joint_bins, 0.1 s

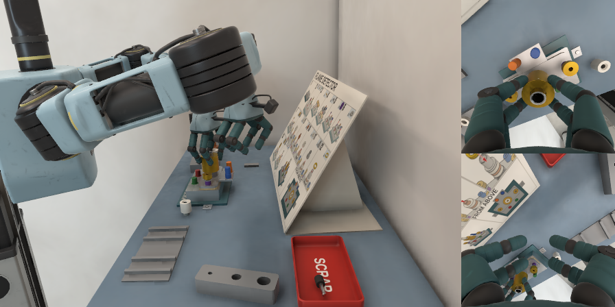R joints 111 48 -101 112 -75 90 42, 430 -166 166, 0 -1 -100, -94 -34 0, 27, tips 19 -22 110, 19 22 109, -19 22 109, -19 -22 109. L joints 102 27 -100 105 -82 82 -71, 421 45 101, 1 0 -100, -85 -52 0, 27, tips 20 21 130, 19 -22 130, -19 -20 130, -19 20 130. Torso joints 672. Base. Camera 82 -861 423, 39 87 -31, 90 -43 -8

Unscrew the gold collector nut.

128 128 128 128 128 128 128 61 128 128 128 128 128 128 128 128 128 128 128 128 129 128 127 127 129 127 169 28 128 128 128 128 128 128 128 128 128 128 128 128 128 128 128 128
